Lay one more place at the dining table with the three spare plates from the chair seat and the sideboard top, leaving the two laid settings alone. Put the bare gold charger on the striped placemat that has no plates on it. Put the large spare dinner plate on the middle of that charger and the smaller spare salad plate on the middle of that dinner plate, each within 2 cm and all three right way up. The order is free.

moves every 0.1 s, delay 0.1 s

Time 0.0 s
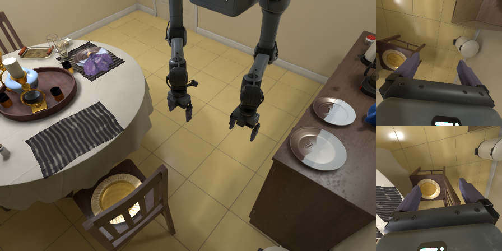C549 R489711451500600500577500436094e485662542 L557710422500600500577500436094e589664506

hold
R499502500499502500500
R494510499497508500500
R487522498493517499500
R480531499490526498500
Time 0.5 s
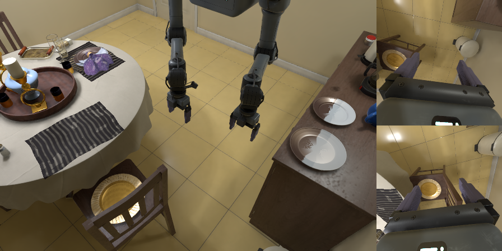C549 R487714451500600496571497430094e484663543 L557710422500600500577500436094e589664506

R476533500488530498500e494506522
R477529501489527498500e492505520
R482519501492519498500e494503515
R492509501496510499500
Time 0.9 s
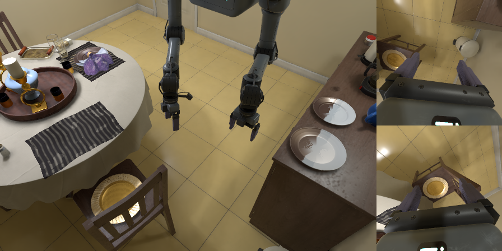C549 R476728451498598480535482408094e482665552 L556710422500600500577500436094e589664506

R498503500
hold
hold
hold
R499500500499501500500
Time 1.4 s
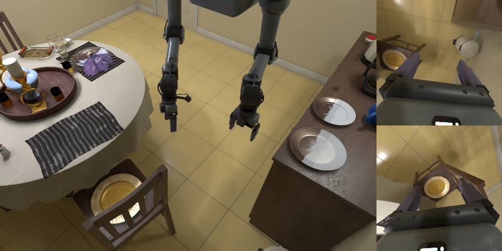C549 R476728451498598479532481407094e481665553 L557710422500600500577500436094e589664506

R497503500498503500500
R492508501497507499500
R485512502494512499500
R478515505492517499500
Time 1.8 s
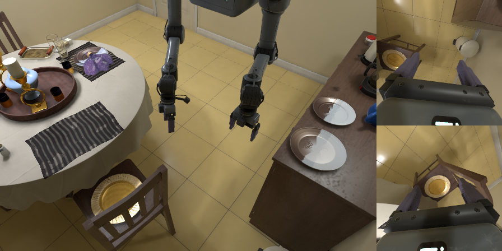C549 R472731451496597474522476406094e482666555 L557710422500600500577500436094e589664506

R471519508490522500500
R463521511487525501500
R454521518486528503500e498502524
R446520526485530505500e496501527
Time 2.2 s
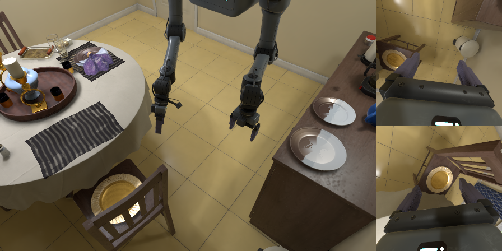C549 R456740457483590461487459410094e482666564 L557710422500600500577500436094e589664506

R439516533483530507500e498500528
R436511542481530509500e501499529
R436507551481530512500e502498529
R439502558481528514500e503497528
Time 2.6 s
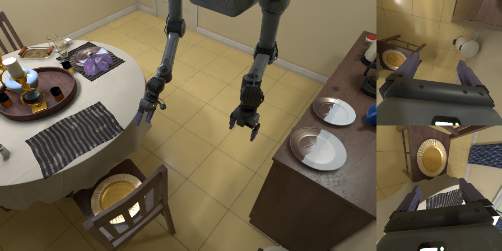C549 R432745472456577453461437433094e482666573 L557710422500600500577500436094e589664506

R444495562481525515500e504497527
R450488565482521516500e505496526
R457483564484518517500e504495524
R466480559486514516500e504495521
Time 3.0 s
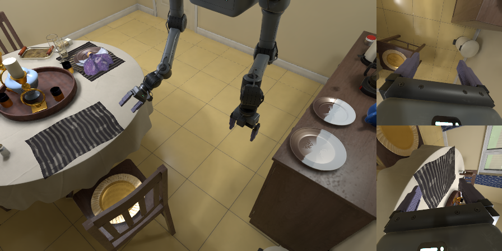C549 R409742499425550457460414469094e483665586 L557710422500600500577500436094e589664506

R474478552488510515500e504495519
R481478545490507514500e503495516
R486481536492504512500
R491485526495502509500
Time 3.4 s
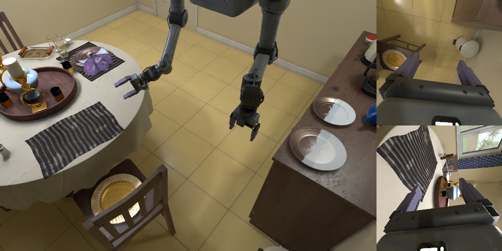C549 R398732523411523461479403491094e485662596 L557710422500600500577500436094e589664506

R495490517497502506500
R498496507498501503500
hold
R500500500
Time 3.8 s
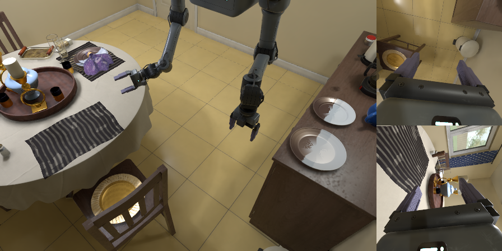C549 R397729527409517462485401494094e486661597 L557710422500600500577500436094e589664506

hold
R500500500
hold
L496498497499499500500
L491494493498498501500
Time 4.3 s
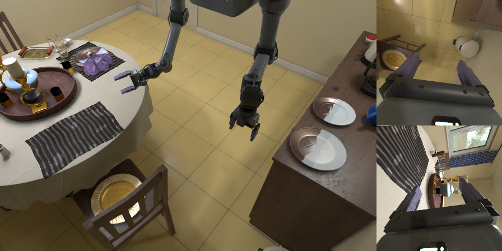C549 R396729527409517462485401494094e486661597 L556710422500600500577500436094e589664506

L485490488496496502500
L479485484495494503500
L472481481494493504500
L466476478493492505500
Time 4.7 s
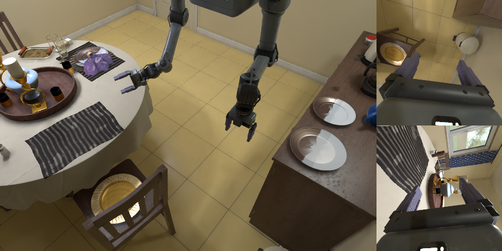C549 R397729527409517462485401494094e486661597 L550706418497600495581499441094e588665502

L461472477492490506500
L457467477491489507500
L454462477490489509500e491501470
L452457478490488511500e488499468
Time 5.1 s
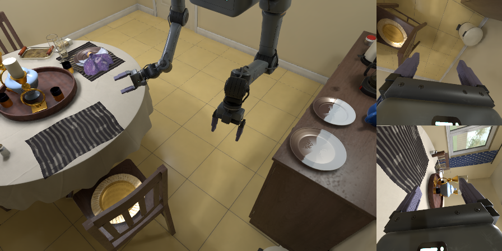C549 R397729527409517462485401494094e486661597 L531691407489597480589500455094e585666486

L451454482490487512500e490497463
L451451485491486513500e491495460
L453450488491485514500e490492459
L455449491492485515500e491489458
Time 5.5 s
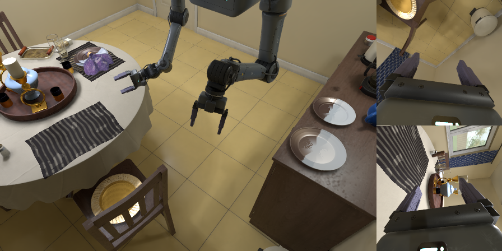C549 R397729527409517462485401494094e486661597 L509671399478590462596512474094e581664468

L458449495492485517500e492486458
L461451499493485518500
L465454502494486518500
L470457504495486518500
